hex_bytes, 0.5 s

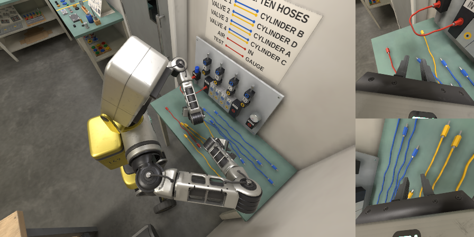R 235 909 333, 55 83 10, -31 31 -90, 31. L 28 865 623, -17 62 77, 98 21 4, 31. Base. Camera 986, -4 84 53, 100 5 0

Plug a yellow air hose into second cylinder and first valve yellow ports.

A7DBCF89953EB2E95DB905B77776D99A578E55DB90800800800
